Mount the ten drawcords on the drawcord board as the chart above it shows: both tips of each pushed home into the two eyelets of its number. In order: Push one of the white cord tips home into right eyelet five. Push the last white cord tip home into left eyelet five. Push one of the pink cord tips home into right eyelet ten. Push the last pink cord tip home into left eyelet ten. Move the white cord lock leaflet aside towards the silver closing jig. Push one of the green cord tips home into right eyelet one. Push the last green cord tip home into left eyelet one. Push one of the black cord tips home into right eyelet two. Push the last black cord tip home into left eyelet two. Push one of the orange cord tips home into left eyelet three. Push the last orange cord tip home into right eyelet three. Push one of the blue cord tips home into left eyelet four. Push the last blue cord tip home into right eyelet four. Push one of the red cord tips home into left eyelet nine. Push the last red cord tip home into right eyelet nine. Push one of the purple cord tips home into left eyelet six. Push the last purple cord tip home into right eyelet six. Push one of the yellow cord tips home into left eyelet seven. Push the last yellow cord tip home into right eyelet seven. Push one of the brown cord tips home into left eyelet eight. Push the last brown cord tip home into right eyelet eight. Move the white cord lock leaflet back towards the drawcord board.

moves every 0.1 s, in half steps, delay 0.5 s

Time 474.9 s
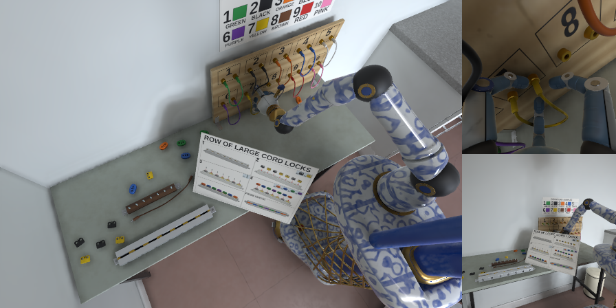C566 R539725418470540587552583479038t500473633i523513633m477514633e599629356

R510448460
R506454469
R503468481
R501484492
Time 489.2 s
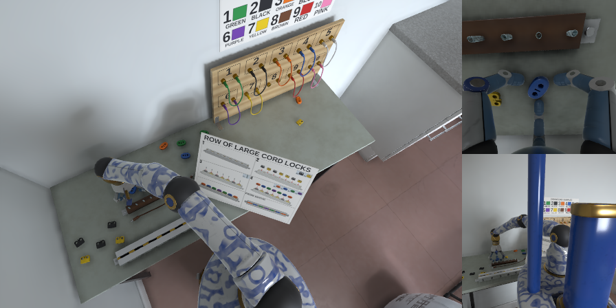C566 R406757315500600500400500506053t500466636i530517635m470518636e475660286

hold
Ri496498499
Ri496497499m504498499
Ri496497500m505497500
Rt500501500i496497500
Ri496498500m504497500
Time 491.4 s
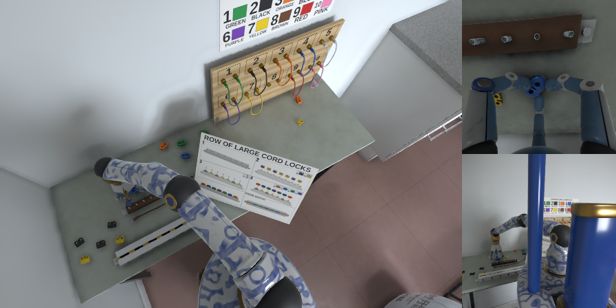C566 R406756314500600500401500514026t500476632i517510632m484509632e475659286

R498506500500514500500
hold
hold
R500500500500500500500
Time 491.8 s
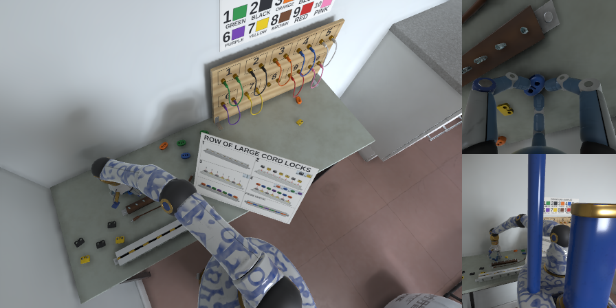C566 R404756314500600500418500557024t500476632i516510632m484509632e472660284

hold
hold
hold
Ri498497498m502496498
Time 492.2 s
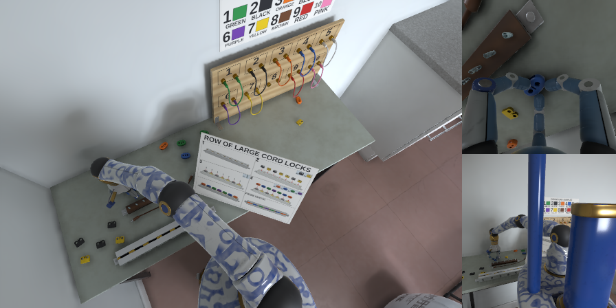C566 R403756314500600500422500563024t500477632i516510632m484509632e472660283

Rt500501499i499499499m501498499
Rt500499500i501500500m499500500
Ri501501500m499501500
Rt500498500i502501500m498501500
Rt500497500i503502500m497502500
Rt500495500i505503500m495503500
Rt500491502i510506501m489506501
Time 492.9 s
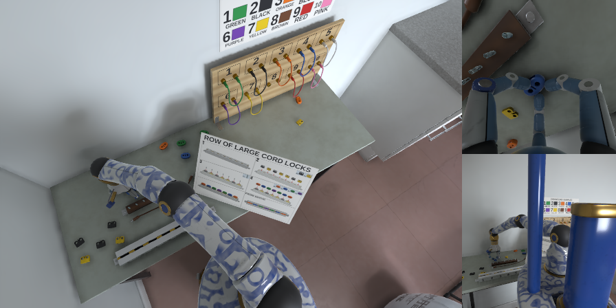C566 R403756314500600500422500563024t500476632i516510632m484509632e472660283

Rt500491505i511506504m489506504
Rt500495503i509505503
hold
hold
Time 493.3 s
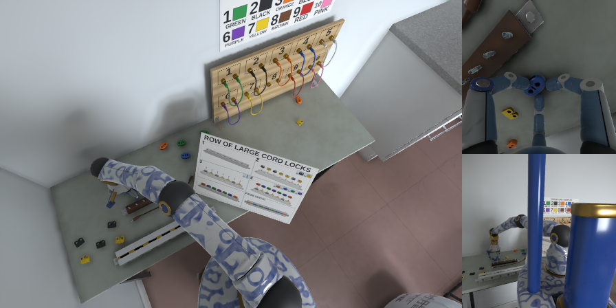C566 R403756314500600500422500563031t500473632i519511632m482511632e472660283

hold
hold
R500486500500498500500
R502470498
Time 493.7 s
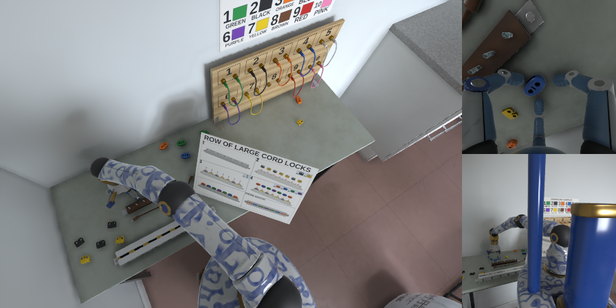C566 R403756314500600500422500563052t500465636i529517635m471517636e472660283

R502448498
R502436500
R500440500
R500454500
R500476500500500500500
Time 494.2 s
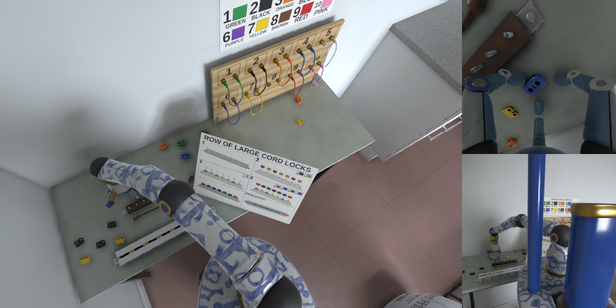C566 R403753314500600500421500562053t500466635i530518635m471517636e472658283

R502492500
hold
hold
R504486501t500499502i502501503m498501502
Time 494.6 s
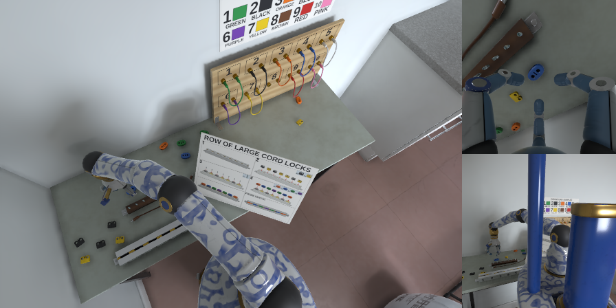C566 R403741314500600500421500562053t500466635i530518635m471517636e474649284

R509468505500498500500t500494507i507503509m493504508
R520442509500496500500t500488511i509505510m489506510
R531426516500494500500t500483509i514508508m485508508
R550430523500492500500t500484505i515509504m484509504
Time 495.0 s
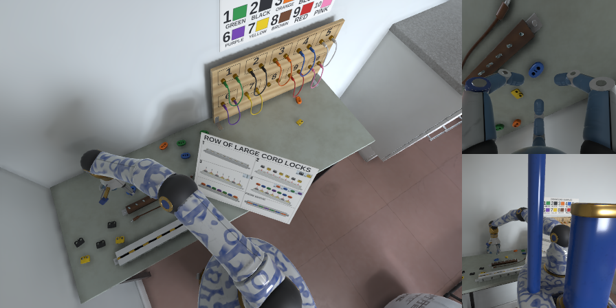C566 R404740314500600500421499562053t500466635i530518635m471517636e474649284

R565452529500488500500t500484501i516509501m484509501
R582494534500486502500t500481500i516509500m484510500e569458532
R597530538500484502500t500480500i516509500m484510500e576472537
R605552541500482502500t500481500i517510500m484510500e577486539
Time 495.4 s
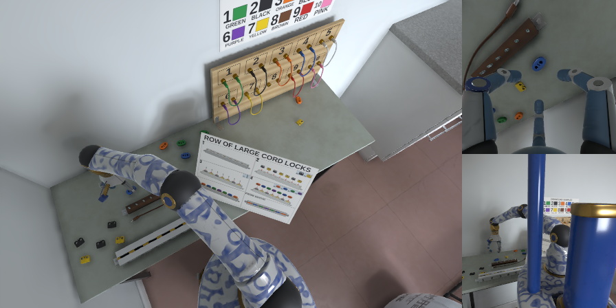C566 R407730316499600501420499560075t500455646i540523645m460523645e479640285

R607560539501480504500t500489501m488507500
R598558536503482504500t500493500
R588550532502484502500t500495499
R562536523500488500500t500497499
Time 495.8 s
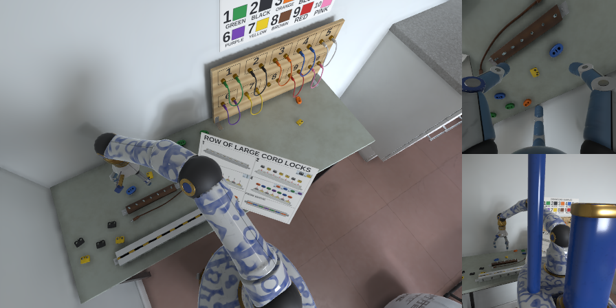C566 R424727323497600501414497552120t500432647i559534647m441534647e493630291

R539524515500494500500t500499499
R519510507
hold
R500500500500500500500
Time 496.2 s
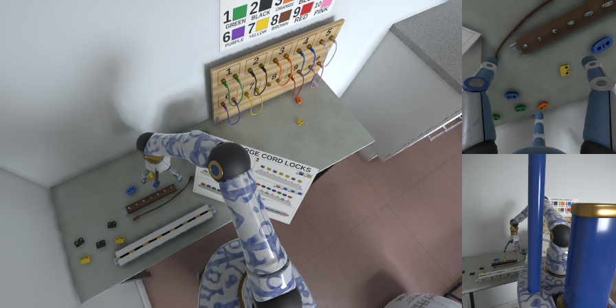C566 R444739331494600502408494540142t500419647i571541647m429541647e506629297

hold
R500502500
R504510501
R505522503500504500500
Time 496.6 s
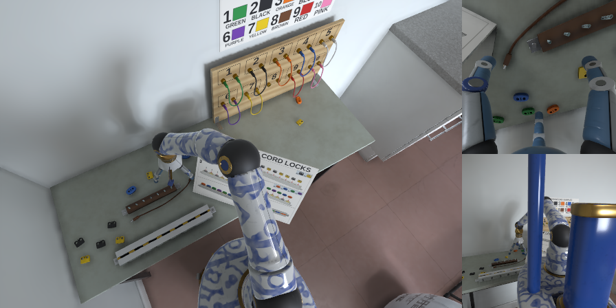C566 R449742333494600502407494537142t500418646i571541647m429541647e510630299

R505532503
R504534501500504500500
R504530501
R500524500
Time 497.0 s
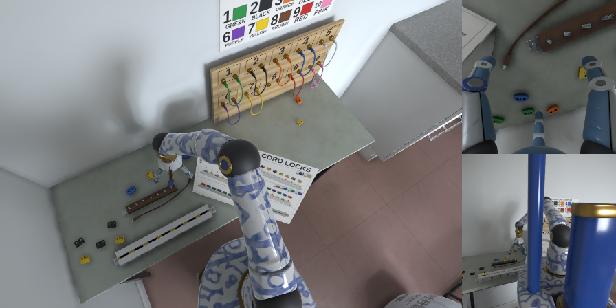C566 R450743333494600502407494537142t500418646i571541647m429541647e510630299

R498518500
R500514500
hold
hold
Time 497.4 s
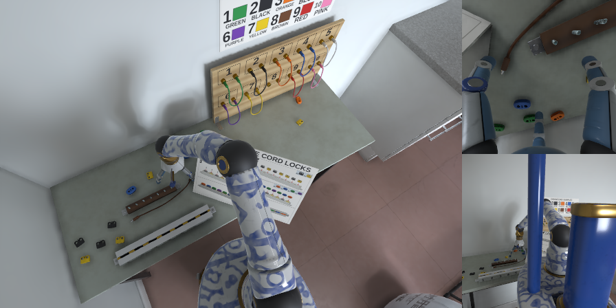C566 R451750333494600502408494540142t500418646i571541647m429541647e508634300

R500500500
hold
hold
R500500500
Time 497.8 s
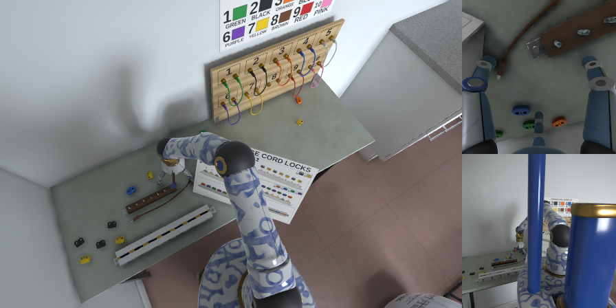C566 R450753333494600502408494540142t500418646i571541647m429541647e507636301

R500502500
R500504500
R500504500
R500504500
R502506500
R500500500
Rt500501501
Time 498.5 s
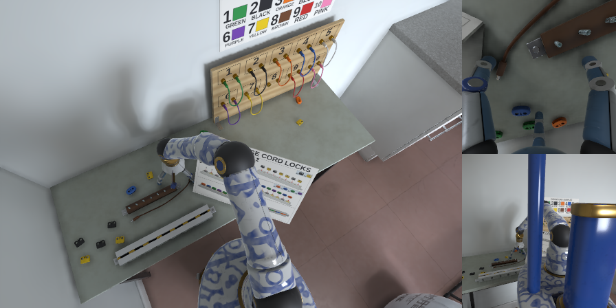C566 R450753333494600502408494540142t500418646i571541647m429541647e507637301

hold
hold
hold
hold
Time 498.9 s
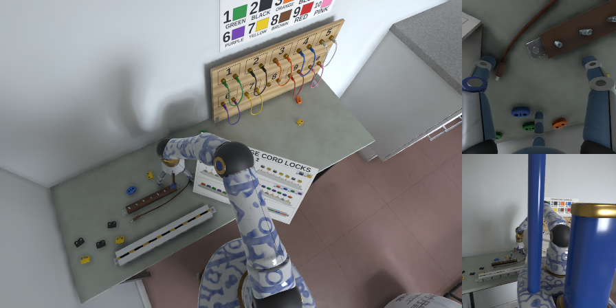C566 R450754333495600502408494540142t500418646i571541647m429541647e507637301

R502498500
R500496500
R494498503
R489498506
R483500507
R477500509
R473500510
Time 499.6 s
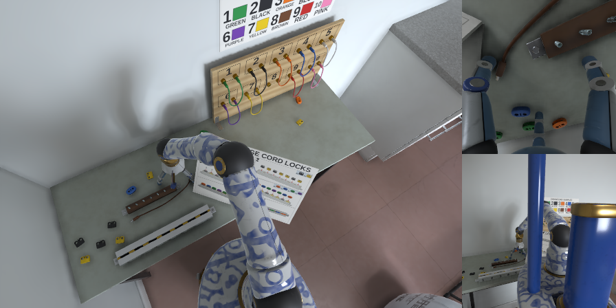C566 R450753333495600502408494540142t500418647i571541647m429541647e507637301

R473498510
R473498510
R473500510
R473500510
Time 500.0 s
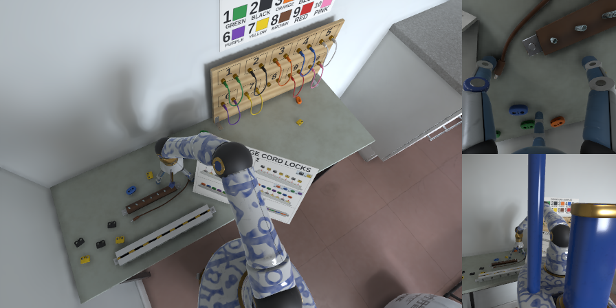C566 R448753335494600502408494539142t500418647i571541647m429541647e505639301

R475500510
R479498509
R485496506
R492490503
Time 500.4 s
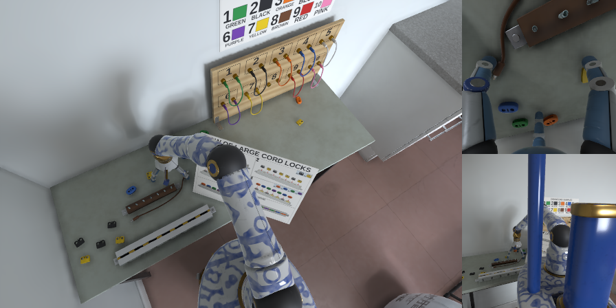C566 R442753337494600502408494540142t500418647i571541647m429541647e501643301

R498478500
R498456502
R494440503t500502500i498499500m502498500
R491440505t500508500i493496500m507495500
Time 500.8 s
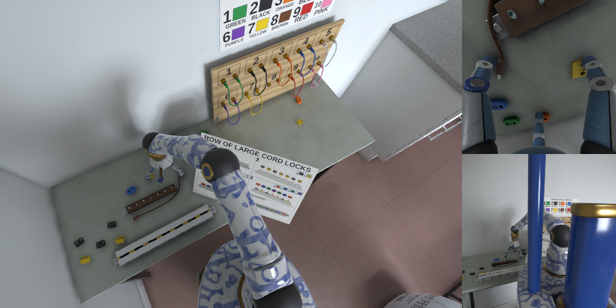C566 R437753339495600502408494539142t500418647i571541647m429541647e498646300

R488450504t500511500i490494500m510494500
R490472503t500510499i491495499m509495499
Rt500508499i491495499m509495499
R500498500t500506500i491495500m509495500
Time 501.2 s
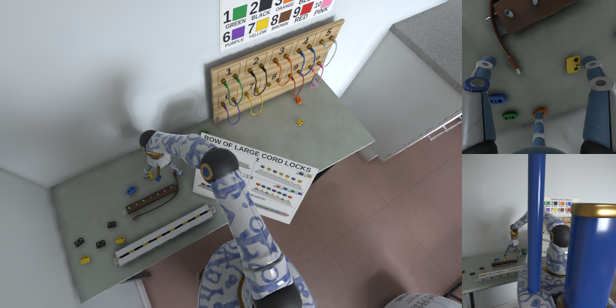C566 R436746339494600502408494539142t500418647i571541647m429541647e499641299

Rt500505500i490494500m510494500
Rt500506500i489494500m510494500
Rt500507500i490494500m510494500
Rt500508500i490494500m510494500
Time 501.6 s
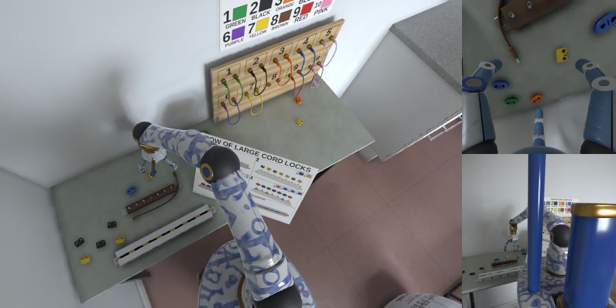C566 R434738340494600502408494539123t500430647i560535647m440535647e499639298

Rt500508500i490494498m510494499
Rt500508500i490494495m510494495
Rt500509500i490494491m511494491
Rt500509500i489494488m511494487
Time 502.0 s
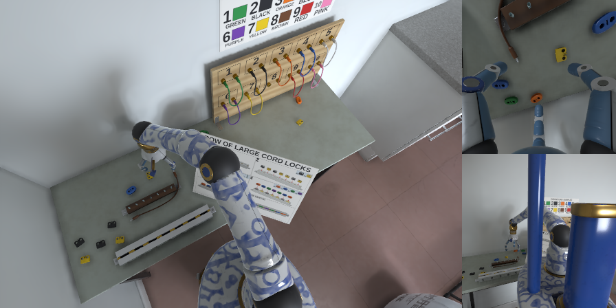C566 R434738340494600502408494539101t500437647i549528647m451528647e499638298

R500500500t500510497i490494490m510494490
Rt500511492i490494494m509495494
Rt500512489i491495498m509495498
Rt500512489i495497500m505497500
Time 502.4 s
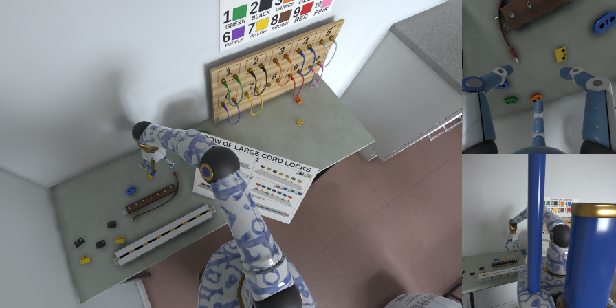C566 R434738340494600502408494539076t500447647i536521644m463521644e499638298

Rt500511493i496498500m505498500
Rt500508496i497498500m503498500
Rt500506499
Rt500505500
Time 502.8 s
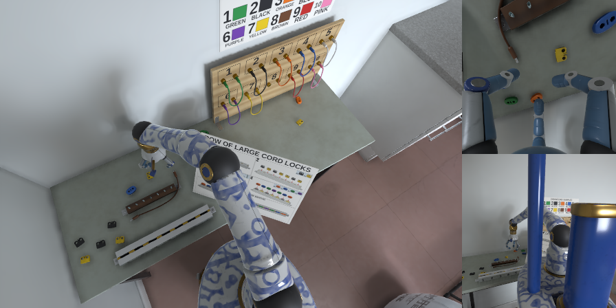C566 R434738340494600502408494539048t500460642i524514633m475514633e499638298

Rt500505500
Rt500503499i499499499m501499499
Rt500503498i496498498m504498498
Rt500500499i499500500m501500500
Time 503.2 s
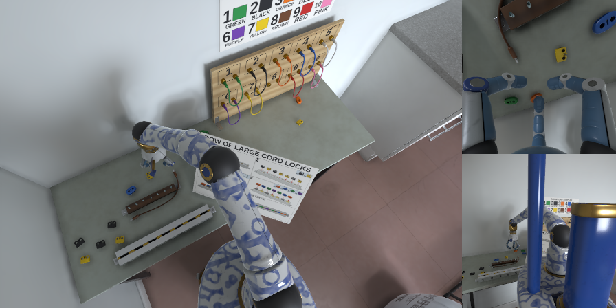C566 R434738340494600502408494539031t500473633i519511633m481511633e499638298

Rt500502500i497499499m503499499
Rt500501501i502501501m498501501
Rt500501501
hold
